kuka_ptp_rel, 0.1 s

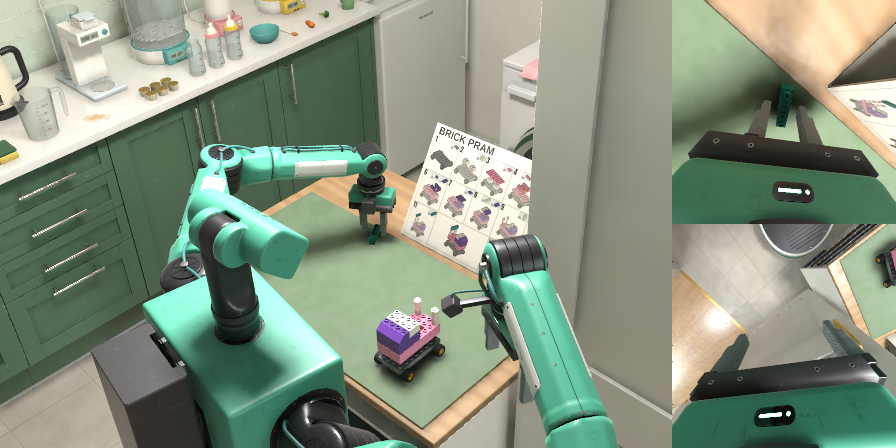R joints 134 65 -92 125 -52 109 -96, 364 -291 352, 0 0 -100, 30 96 0, 110. L joints 96 58 -108 76 97 -78 -125, 652 500 34, 0 0 -100, 64 -77 0, 38. Torso joints 643. Base. Camera -309 -966 1314, 41 70 -58, 83 -55 -8

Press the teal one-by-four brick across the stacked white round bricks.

L: PTP_REL {A1 -0.19, A2 -0.08, A3 0.02, A4 -0.11, A5 0.02, A6 0.11, A7 -0.04}
